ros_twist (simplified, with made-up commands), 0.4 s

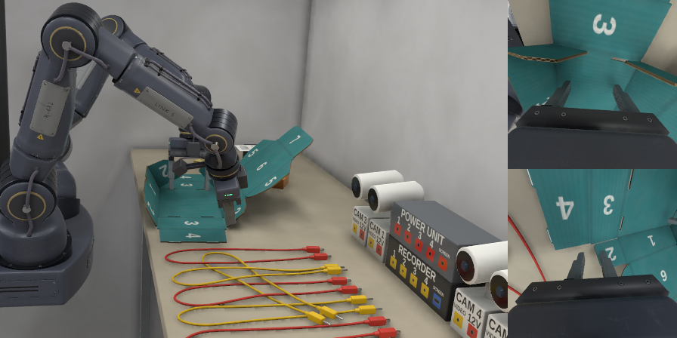R 471 -200 47, 22 42 -88, -2 91 42, 29. L 415 66 31, -3 -17 -99, 100 2 -4, 80. Base. Camera 234 -1406 466, 22 94 -25, 97 -21 7

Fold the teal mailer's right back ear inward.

right_twist: {linear: {x: 0.133, y: -0.018, z: -0.007}, angular: {x: -0.01, y: 0.00, z: 0.00}}
right_gripper: {position: 0.001}
left_twist: {linear: {x: 0.000, y: -0.014, z: -0.060}, angular: {x: 0.04, y: -0.05, z: -0.16}}
left_gripper: {position: 0.080}
cmd_vel: {linear: {x: 0.000, y: 0.000}, angular: {z: 0.000}}
